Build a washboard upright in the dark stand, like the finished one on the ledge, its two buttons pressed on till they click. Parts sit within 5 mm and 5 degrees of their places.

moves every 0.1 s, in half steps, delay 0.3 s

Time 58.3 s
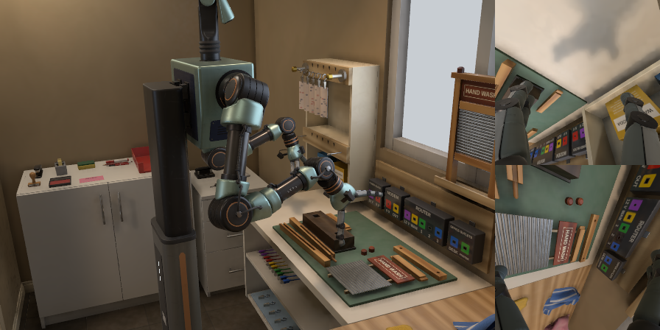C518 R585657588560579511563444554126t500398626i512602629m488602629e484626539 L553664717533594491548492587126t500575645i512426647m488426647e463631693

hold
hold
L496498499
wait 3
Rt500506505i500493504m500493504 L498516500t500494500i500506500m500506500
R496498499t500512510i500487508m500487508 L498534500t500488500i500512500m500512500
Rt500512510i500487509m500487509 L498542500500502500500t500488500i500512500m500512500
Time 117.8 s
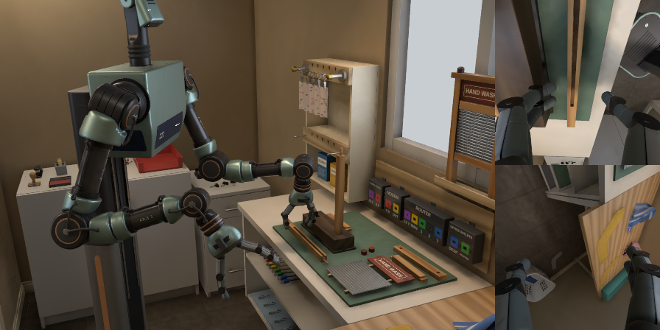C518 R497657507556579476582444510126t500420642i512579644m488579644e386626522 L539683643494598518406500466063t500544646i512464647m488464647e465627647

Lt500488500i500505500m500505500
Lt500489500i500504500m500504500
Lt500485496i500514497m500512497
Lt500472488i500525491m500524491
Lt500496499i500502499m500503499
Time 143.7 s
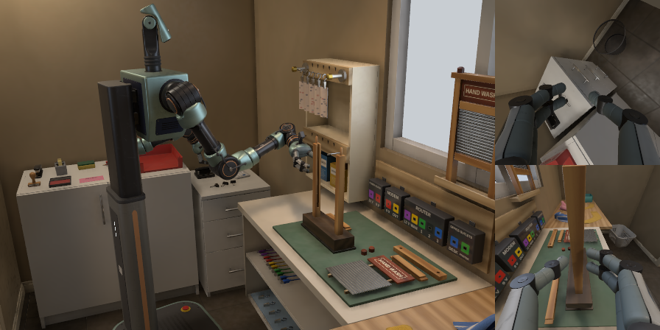C518 R554642679536538415408498461028t500477645i512522646m488522646e466642688 L444674827544579542467558425034t500525645i512475646m488475646e345643773

R465562515526436520500t500472500i500529500m500529500 L499498498487476488500
R458558526524434519500t500474501i500525500m500527500 L500498500492486492500
R450554532522432518500t500479498i500523496m500524497 L500498500497494495500
R444548536520432518500t500487497
R435542538519434516500t500491496i500508497 L499498498500500500500
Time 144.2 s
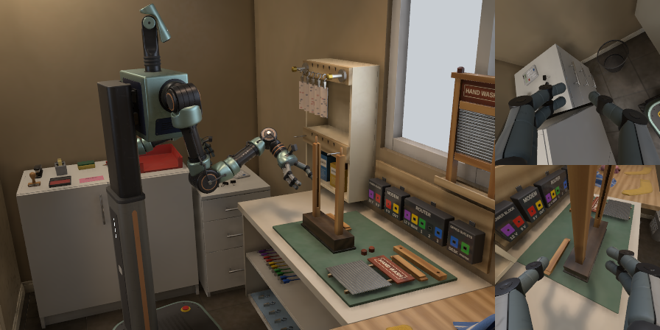C518 R547659682561564453440498420104t500439646i512560648m488560647e446649669 L444674827544579543501547412034t500525645i512475646m488475646e346643773

R428538536517434515500
R429530530513442512500t500497499
R440522523510454509500
R456516515506468508500t500501500
R473508509505480505500
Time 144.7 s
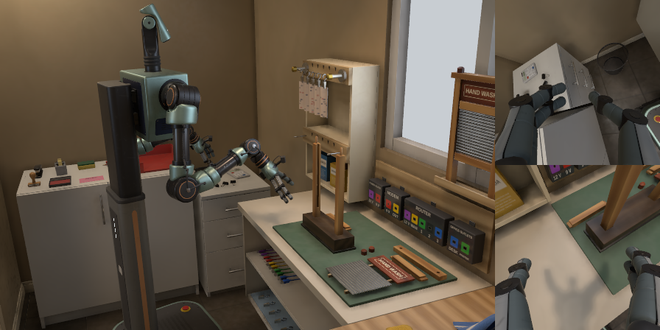C518 R531670692564577503495507400126t500419643i512578644m488579644e432646643 L444674827544579543503546411034t500525645i512475646m488475646e346643773

R486502505
hold
hold
R501500498500500500500
hold
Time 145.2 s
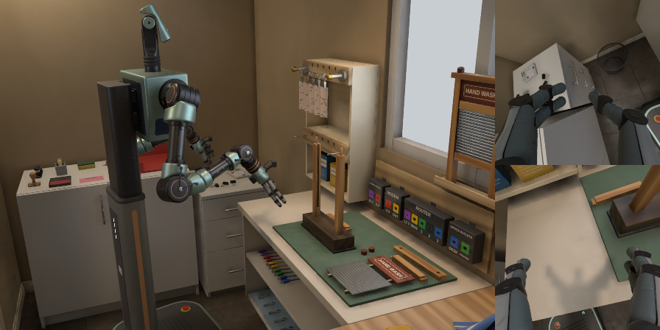C518 R523673696558579519515512402126t500420643i512579644m488579644e429643634 L444674827544579543503546411034t500525645i512475646m488475646e346643773

hold
hold
hold
R500498500
L497498497
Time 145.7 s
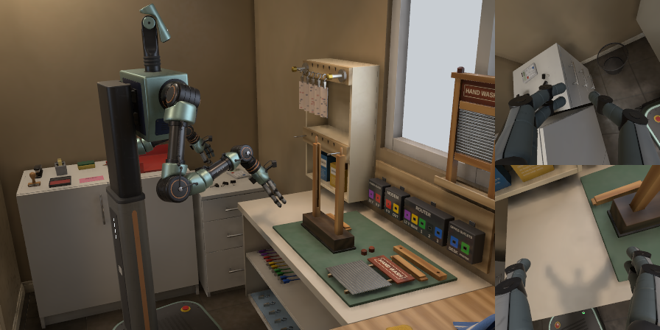C518 R523674696558579519515512402126t500420643i512579644m488579644e430643634 L444674827544579543503546411034t500525645i512475646m488475646e346643773

hold
R500500500
hold
hold
hold
R498498499 B500499498
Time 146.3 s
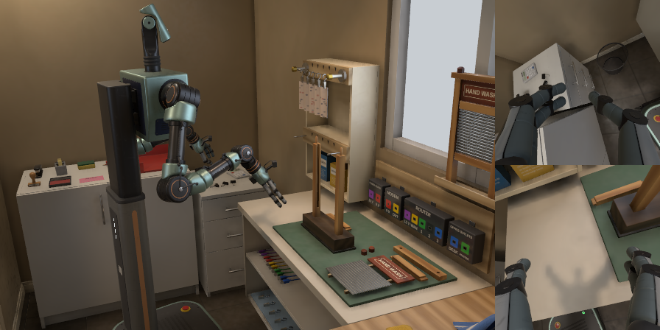C518 R523674696558579519515512402126t500420643i512579644m488579644e430643634 L443674827544579543503546411034t500525645i512475646m488475646e345643773

B500499494
B500499487
B500499480
B501498473
B501497467
B501496460
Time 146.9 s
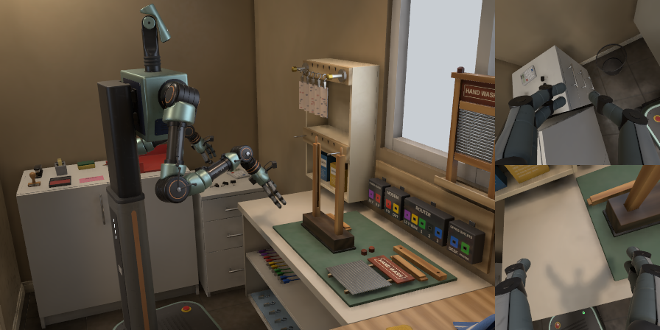C518 R523674691559579517512512401126t500420643i512579644m488579644e427643633 L448674825546579541500546411034t500525645i512475646m488475646e348643774

B500496454
B501496448
B501495442
B501494437
B501494433
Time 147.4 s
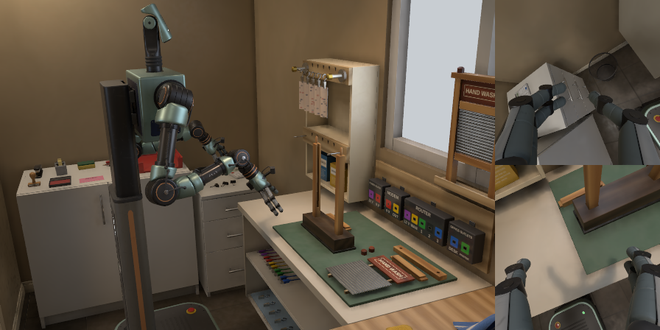C518 R520674671561579508497512401126t500420643i512579644m488579644e417643627 L466674814551579534487546412034t500525645i512475646m488475646e360643779

B501494428
B501494423
B501493420
B501493417
B501493416
